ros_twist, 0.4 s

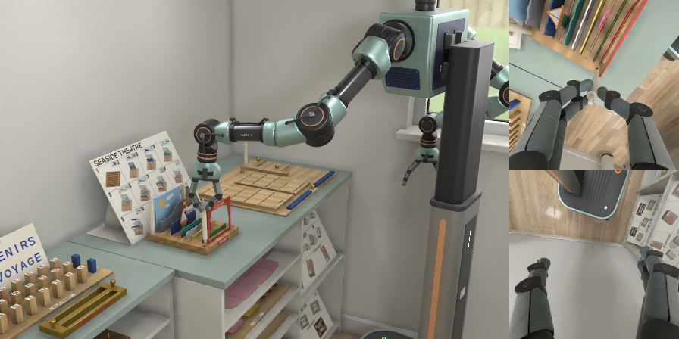R 94 -254 70, 0 0 -100, 94 34 0, 126, tips 0 -75 146, 12 74 147, -12 74 147. L 454 600 163, 7 4 -100, -83 -55 -8, 3, tips 0 12 145, 12 -9 146, -12 -6 146. Base. Camera -727 1925 882, 57 -76 -32, -80 -60 0

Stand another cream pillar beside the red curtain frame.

right_twist: {linear: {x: 0.000, y: 0.000, z: 0.000}, angular: {x: 0.00, y: 0.00, z: 0.00}}
right_gripper: {position: 0.126}
right_thumb: {thumb_x: 0.000, thumb_y: 0.000, thumb_z: 0.000}
right_index: {index_x: 0.000, index_y: 0.000, index_z: 0.000}
right_middle: {middle_x: 0.000, middle_y: 0.000, middle_z: 0.000}
left_twist: {linear: {x: 0.002, y: 0.001, z: -0.005}, angular: {x: 0.00, y: 0.00, z: 0.00}}
left_gripper: {position: 0.000}
left_thumb: {thumb_x: 0.000, thumb_y: 0.000, thumb_z: 0.000}
left_index: {index_x: 0.000, index_y: 0.000, index_z: 0.000}
left_middle: {middle_x: 0.000, middle_y: 0.000, middle_z: 0.000}
cmd_vel: {linear: {x: 0.000, y: 0.000}, angular: {z: 0.000}}
